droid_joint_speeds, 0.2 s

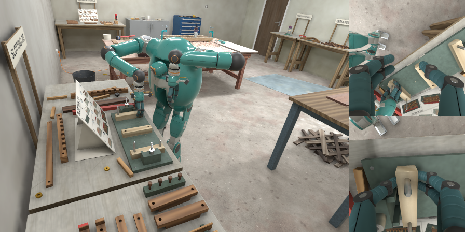R joints 91 29 -86 101 81 -77 32, 384 22 48, 5 1 -100, 50 87 4, 31, tips 0 -24 145, 12 24 146, -12 24 147. L joints 90 83 -69 123 -76 89 80, 368 260 213, 0 0 -100, 94 34 0, 46, tips 0 32 146, 12 -31 146, -12 -31 147. Torso joints 483. Base. Camera 1232 835 721, -73 -46 -51, -57 82 8

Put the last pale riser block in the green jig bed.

[0.01, 0.02, 0.00, 0.02, 0.01, 0.00, 0.01, 0.73, 0.000, -0.052, 0.016, 0.000, 0.046, 0.010, 0.000, 0.047, 0.011, 0.00, 0.00, 0.00, 0.00, 0.00, 0.00, 0.00, 0.63, 0.000, 0.000, 0.000, 0.000, 0.000, 0.000, 0.000, 0.000, 0.000, 0.000, 0.000, 0.000, 0.00]
